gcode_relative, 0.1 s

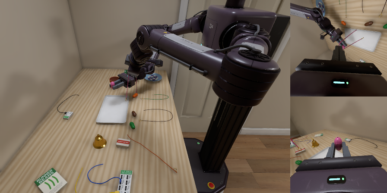R 602 -10 929, 71 70 -9, 70 -71 0, 22. L 475 89 1080, 22 -67 -70, 21 74 -64, 1. Base. Camera 400 776 1404, 2 -83 -56, -100 -4 3

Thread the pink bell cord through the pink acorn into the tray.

T1 G91 G1 X-18.5 Y10.0 Z-0.5 A0.0 B0.0 C-1.3 S0.2
T2 G91 G1 X16.1 Y-1.7 Z4.2 A-2.4 B0.3 C0.5 S0.0
